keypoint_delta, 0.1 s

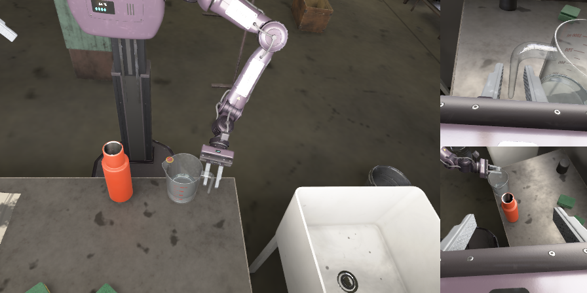R -390 403 522, 73 68 -10, -14 1 -99, 110. L 102 856 550, -13 37 -92, -99 -3 13, 28. Camera 944, 12 76 64, 99 -15 0

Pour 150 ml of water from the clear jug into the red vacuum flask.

R500500500500500501500499501 L503493518
